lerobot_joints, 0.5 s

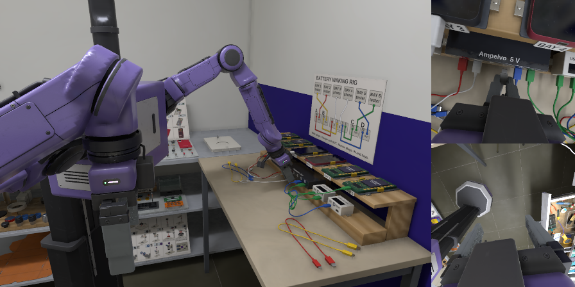R joints 136 106 75 142 -4 -159 86, 279 -360 315, 0 0 -100, 42 -91 0, 94. L joints 129 26 -10 101 50 10 -59, 534 460 67, 42 21 -88, 45 -89 -1, 16. Torso joints 772. Base. Camera 479 -655 556, -22 93 -30, 97 22 -1
{"right_j1.pos": 135.6, "right_j2.pos": 106.2, "right_j3.pos": 74.7, "right_j4.pos": 141.7, "right_j5.pos": -3.8, "right_j6.pos": -159.2, "right_j7.pos": 86.1, "right_grip.pos": 100, "left_j1.pos": 128.6, "left_j2.pos": 26.2, "left_j3.pos": -10.3, "left_j4.pos": 101.5, "left_j5.pos": 50.1, "left_j6.pos": 9.7, "left_j7.pos": -58.9, "left_grip.pos": 17, "t1.pos": 772.4, "forward.pos": 0.0, "left.pos": 0.0, "turn_left.pos": 0.0}

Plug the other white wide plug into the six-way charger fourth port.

{"right_j1.pos": 135.7, "right_j2.pos": 106.0, "right_j3.pos": 74.5, "right_j4.pos": 141.6, "right_j5.pos": -4.0, "right_j6.pos": -159.0, "right_j7.pos": 86.0, "right_grip.pos": 100, "left_j1.pos": 125.9, "left_j2.pos": 22.7, "left_j3.pos": -12.0, "left_j4.pos": 97.4, "left_j5.pos": 54.5, "left_j6.pos": 4.9, "left_j7.pos": -57.4, "left_grip.pos": 0, "t1.pos": 772.4, "forward.pos": 0.0, "left.pos": 0.0, "turn_left.pos": 0.0}
